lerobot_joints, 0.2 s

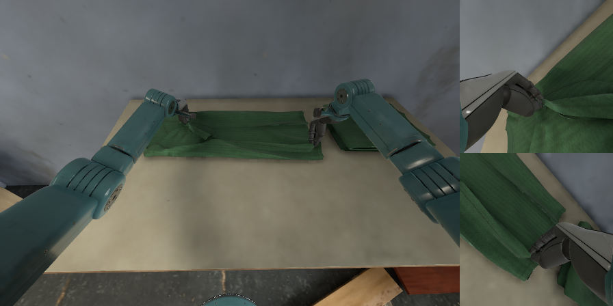R joints 68 29 -42 57 46 -82 14, 631 -311 38, -34 0 -94, 94 0 -34, 0, tips 13 48 121, 22 55 125, 3 57 125. L joints 66 7 -30 46 13 -52 21, 751 182 43, 17 0 -99, -99 0 -17, 0, tips 16 -45 122, 22 -56 125, 4 -55 123. Torso joints 261. Base. Head 0 49. Camera 165 0 513, 66 0 -75, 0 -100 0
{"right_j1.pos": 68.2, "right_j2.pos": 29.0, "right_j3.pos": -42.4, "right_j4.pos": 57.1, "right_j5.pos": 46.2, "right_j6.pos": -81.6, "right_j7.pos": 13.5, "right_grip.pos": 0, "right_thumb_x.pos": 13.0, "right_thumb_y.pos": 47.9, "right_thumb_z.pos": 121.1, "right_index_x.pos": 22.0, "right_index_y.pos": 54.9, "right_index_z.pos": 125.2, "right_middle_x.pos": 2.8, "right_middle_y.pos": 56.7, "right_middle_z.pos": 125.5, "left_j1.pos": 65.5, "left_j2.pos": 6.9, "left_j3.pos": -30.2, "left_j4.pos": 46.2, "left_j5.pos": 13.4, "left_j6.pos": -51.5, "left_j7.pos": 20.6, "left_grip.pos": 0, "left_thumb_x.pos": 15.6, "left_thumb_y.pos": -45.1, "left_thumb_z.pos": 121.5, "left_index_x.pos": 21.9, "left_index_y.pos": -55.5, "left_index_z.pos": 125.0, "left_middle_x.pos": 4.1, "left_middle_y.pos": -54.6, "left_middle_z.pos": 123.2, "t1.pos": 261.4, "forward.pos": 0.0, "left.pos": 0.0, "turn_left.pos": 0.0, "pan.pos": -0.1, "tilt.pos": 48.6}

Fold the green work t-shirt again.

{"right_j1.pos": 68.8, "right_j2.pos": 28.1, "right_j3.pos": -42.4, "right_j4.pos": 54.8, "right_j5.pos": 46.1, "right_j6.pos": -80.1, "right_j7.pos": 12.5, "right_grip.pos": 0, "right_thumb_x.pos": 19.6, "right_thumb_y.pos": 72.3, "right_thumb_z.pos": 107.7, "right_index_x.pos": 19.8, "right_index_y.pos": 33.6, "right_index_z.pos": 114.5, "right_middle_x.pos": 4.7, "right_middle_y.pos": 44.2, "right_middle_z.pos": 119.2, "left_j1.pos": 65.7, "left_j2.pos": 6.6, "left_j3.pos": -30.2, "left_j4.pos": 45.1, "left_j5.pos": 13.4, "left_j6.pos": -50.7, "left_j7.pos": 20.4, "left_grip.pos": 0, "left_thumb_x.pos": 19.2, "left_thumb_y.pos": -70.3, "left_thumb_z.pos": 107.2, "left_index_x.pos": 19.7, "left_index_y.pos": -34.0, "left_index_z.pos": 114.4, "left_middle_x.pos": 4.8, "left_middle_y.pos": -47.0, "left_middle_z.pos": 119.6, "t1.pos": 261.3, "forward.pos": 0.1, "left.pos": 0.1, "turn_left.pos": 0.0, "pan.pos": -0.1, "tilt.pos": 48.6}
